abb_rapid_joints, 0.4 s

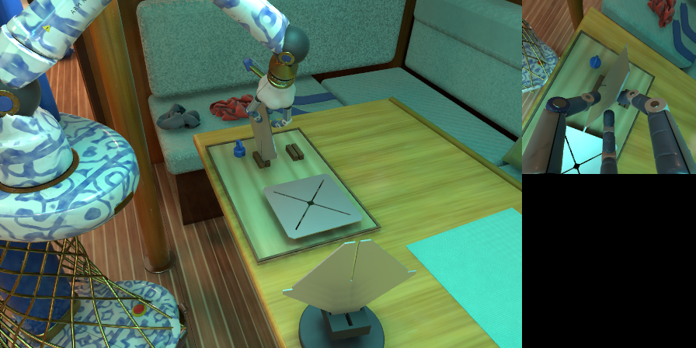R joints -46 44 -13 89 44 60 -33, 394 403 168, -32 34 -88, 73 68 0, 27, tips 0 -22 146, 18 10 146, -18 10 146. Torso joints 519. Camera 728 -428 684, -31 73 -61, 92 39 0
MoveAbsJ [-46.5,43.8,-13.2,89.0,43.7,60.0,-32.9], vmax, fine, tool0;
g_MoveTo 26.8;
Set_thumb [0.0,-22.4,146.0];
Set_index [18.2,10.4,146.1];
Set_middle [-18.1,10.4,146.2];
Set_torso [518.7];

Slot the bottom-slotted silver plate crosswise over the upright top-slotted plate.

MoveAbsJ [-46.5,43.7,-13.3,89.1,43.7,60.0,-32.9], vmax, fine, tool0;
g_MoveTo 17.1;
Set_thumb [0.0,-17.1,146.6];
Set_index [13.6,7.5,146.9];
Set_middle [-13.4,7.4,147.0];
